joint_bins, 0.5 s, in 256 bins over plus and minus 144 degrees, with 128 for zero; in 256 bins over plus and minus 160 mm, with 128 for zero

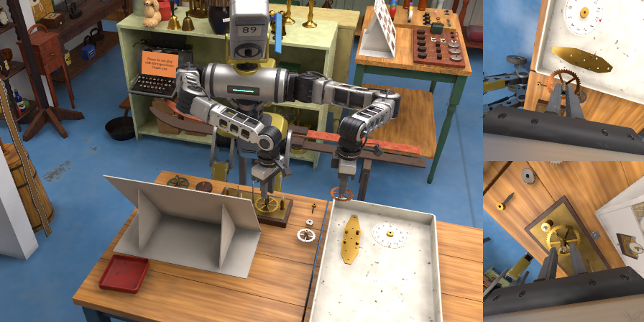R joints 104 -15 -106 62 -69 80 11, 429 139 88, 0 0 -100, 88 -48 0, 24. L joints 104 65 -92 92 96 -101 -63, 449 371 160, 0 0 -100, 100 -1 0, 11. Torso joints 304. Base. Camera 1556 278 1049, -79 -16 -59, -19 98 0

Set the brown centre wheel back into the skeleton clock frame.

135 137 130 137 132 131 128 56 129 120 130 134 132 127 142 1 127 128 128 128
